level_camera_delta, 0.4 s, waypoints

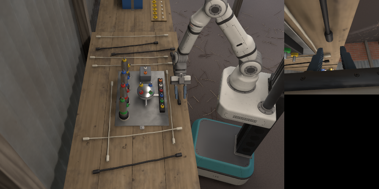R 223 1154 924, 3 72 -70, 100 0 4, 36. Base. Camera 2057, 0 77 63, 100 0 0

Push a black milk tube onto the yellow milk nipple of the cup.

R497536500500501500500 B500500500
